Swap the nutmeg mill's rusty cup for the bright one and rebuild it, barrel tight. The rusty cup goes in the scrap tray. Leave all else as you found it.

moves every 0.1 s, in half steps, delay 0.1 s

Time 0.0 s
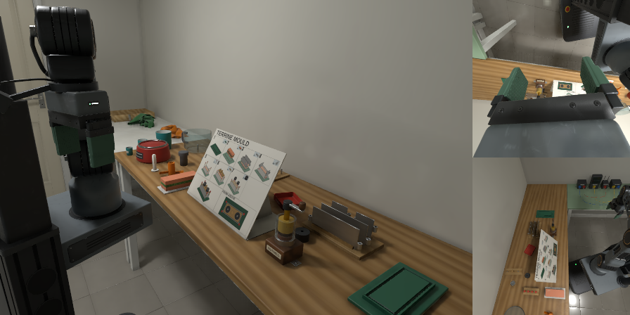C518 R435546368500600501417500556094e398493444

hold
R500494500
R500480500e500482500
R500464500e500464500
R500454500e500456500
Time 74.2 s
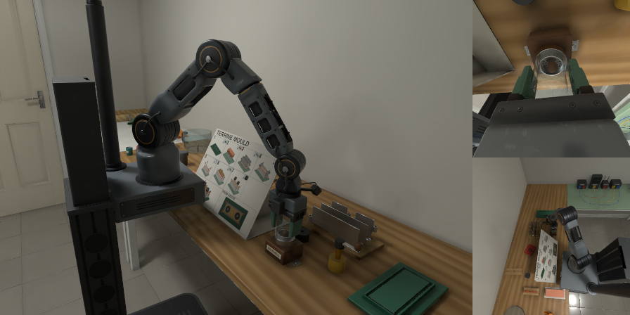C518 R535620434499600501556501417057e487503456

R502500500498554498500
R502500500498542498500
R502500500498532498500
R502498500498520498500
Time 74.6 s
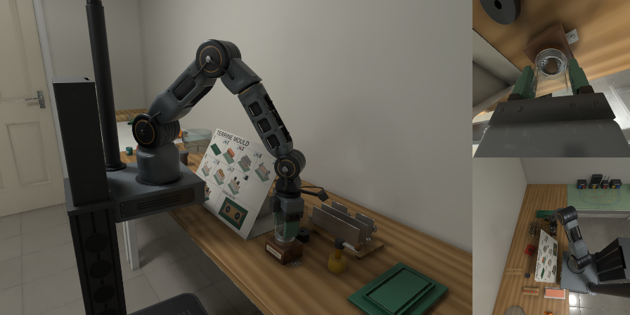C518 R535620434500600501524501403057e487503456

hold
hold
R502498500498508500517
hold
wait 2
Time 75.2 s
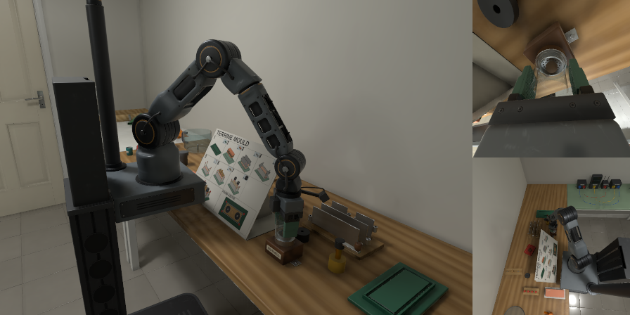C518 R535620434500600501521501402057e487503456

hold
R498500500500504500500
hold
hold
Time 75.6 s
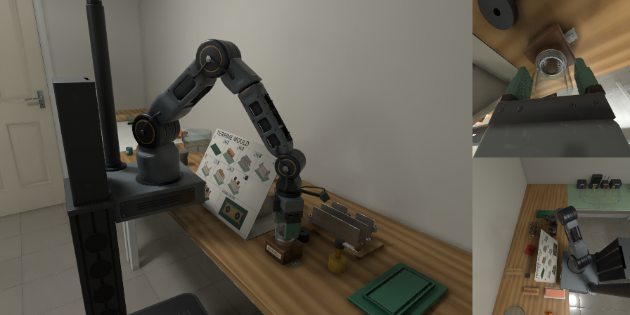C518 R535619434500600500519500402074e487503457

hold
R500476500500480500500
R500450500500456500500
R502428498498438500500
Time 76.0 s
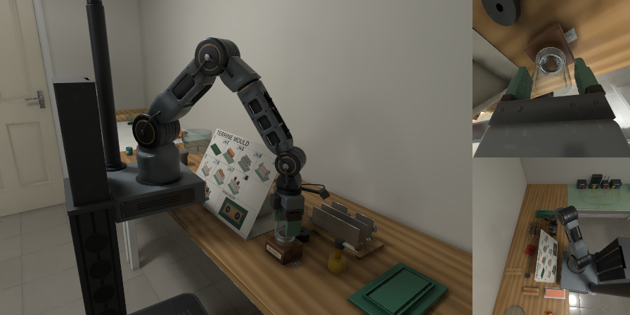C518 R535616434500600500529500404074e486502457

R508424496498424500472
R530444486500414500500
R550476479500410502500
R564500471500408502500
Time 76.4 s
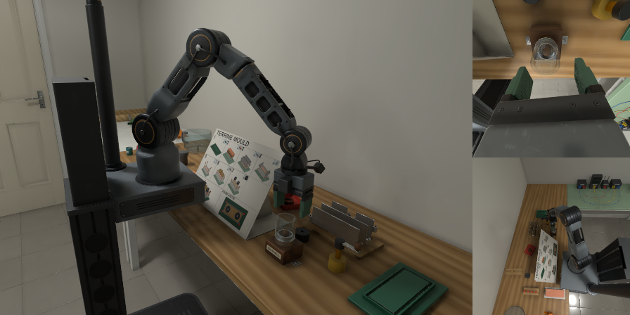C518 R539603432500600500577500436072e480497459

R572508467500406500500
R574508465500406500500
R574510465498406500500
R572510467498408500500
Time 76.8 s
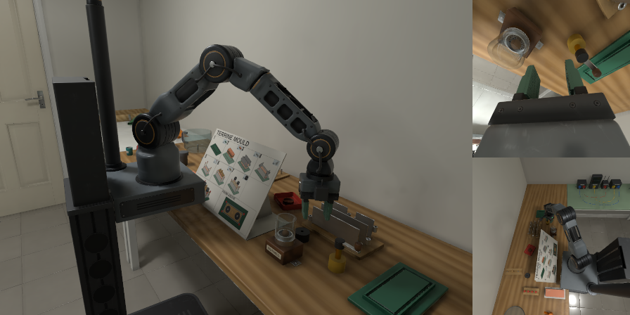C518 R555604425499600500600500500046e489506455

R566508471500416500500
R550506477500434500500
R534504484500456498500
R516502492500478498500
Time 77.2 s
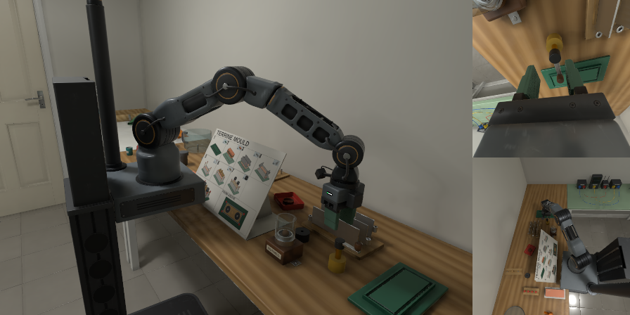C518 R567606419499600500585500553046e497519452

hold
R500500500
R500498500498500500500
hold
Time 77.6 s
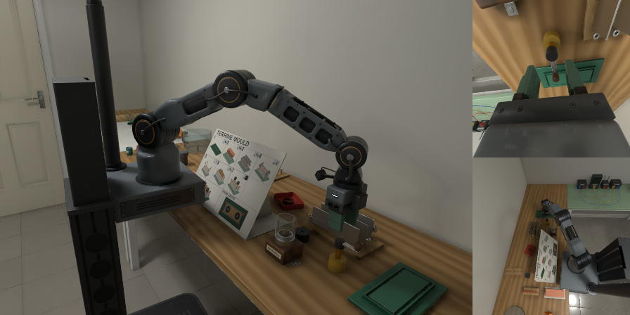C518 R569606418500600500581500558046e498522451

R500500500500500500500
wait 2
R502524500
R502548500
R502562500
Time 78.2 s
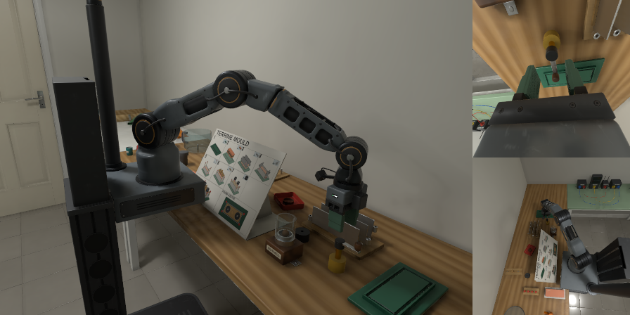C518 R569608418500600500581500558046e499523451

R502560500
R500550500
R500536500
R500516500
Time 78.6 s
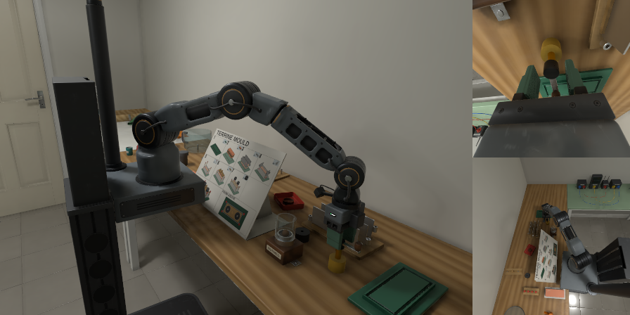C518 R569621418500600500581500558046e502530450

hold
R500500500
R500500500500500500460
R500500500500500500460
R500500500500500500460
hold
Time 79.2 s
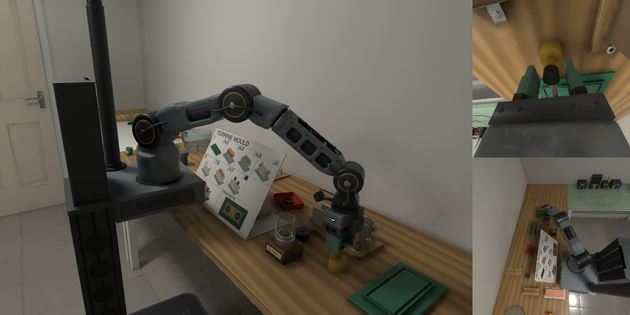C518 R569623418500600500581500558046e502531449

R500500500500500500460
hold
hold
hold
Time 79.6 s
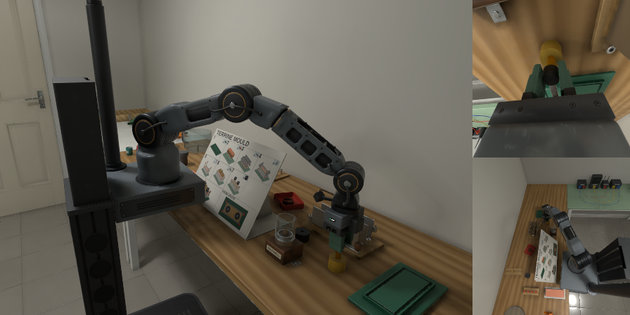C518 R569623418500600500581500558025e502531449

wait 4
R500478502
R500452502
R500426500
R498410500
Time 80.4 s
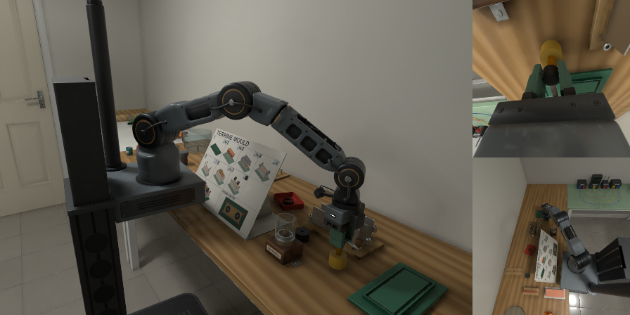C518 R569618418500600500581500558025e501528450

R498400500
R494400504
R478410510
R458420519
